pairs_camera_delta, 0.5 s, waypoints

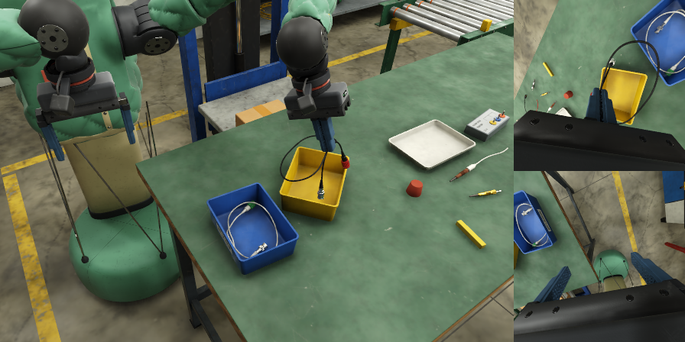R -284 -48 680, -1 74 67, -92 27 -30, 110. L 142 -53 772, 31 80 51, -85 -1 53, 2. Camera 680, 0 -74 -67

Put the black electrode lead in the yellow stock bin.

R: position x=+0 y=+0 z=+0 | L: position x=+14 y=-50 z=+58 rotation rx=-1.3 ry=-2.5 rz=-8.0 grip=-2
